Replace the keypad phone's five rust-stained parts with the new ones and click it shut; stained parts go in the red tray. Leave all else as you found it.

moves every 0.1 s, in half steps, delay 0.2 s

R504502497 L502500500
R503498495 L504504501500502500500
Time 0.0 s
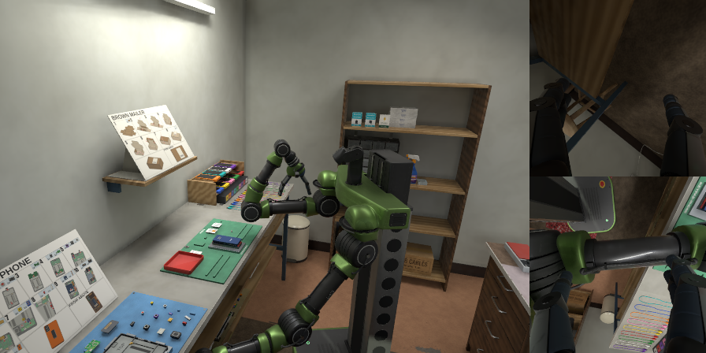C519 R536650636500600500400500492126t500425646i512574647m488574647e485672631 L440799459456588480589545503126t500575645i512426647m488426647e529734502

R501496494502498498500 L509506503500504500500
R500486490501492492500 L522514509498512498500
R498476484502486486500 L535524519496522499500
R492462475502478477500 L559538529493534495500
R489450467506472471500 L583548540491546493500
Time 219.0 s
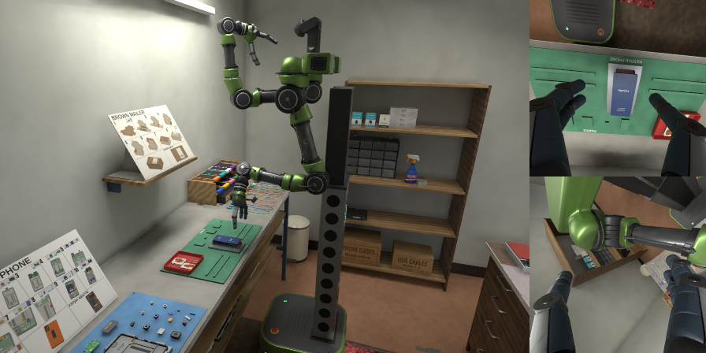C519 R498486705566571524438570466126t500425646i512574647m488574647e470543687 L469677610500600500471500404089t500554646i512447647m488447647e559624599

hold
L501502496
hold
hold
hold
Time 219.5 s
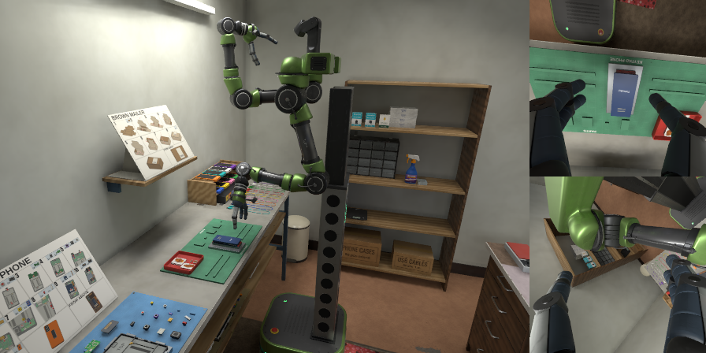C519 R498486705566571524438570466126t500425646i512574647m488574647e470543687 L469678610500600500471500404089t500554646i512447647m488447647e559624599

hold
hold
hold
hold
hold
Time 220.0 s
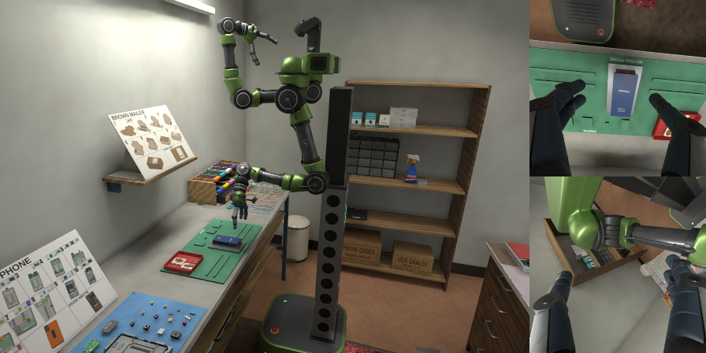C519 R498486705566571524438570466126t500425646i512574647m488574647e470543687 L469678610500600500471500404089t500554646i512447647m488447647e559624599

done
